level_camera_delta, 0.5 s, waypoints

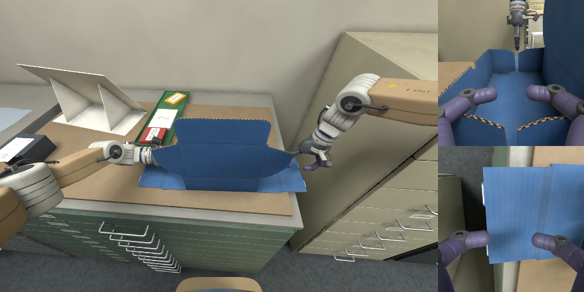R 275 501 374, -19 98 1, -98 -19 5, 45, tips 0 -31 130, 0 30 131. L -76 455 390, 100 7 3, 3 0 -100, 30, tips 0 24 130, 0 -23 130. Base. Head 0 46. Camera 553, 0 72 70, 100 0 0

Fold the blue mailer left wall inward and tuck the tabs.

R505504500500500500501t500500500i500501500 L500508498499500498502t500500500i500499500 B500500500 E499500
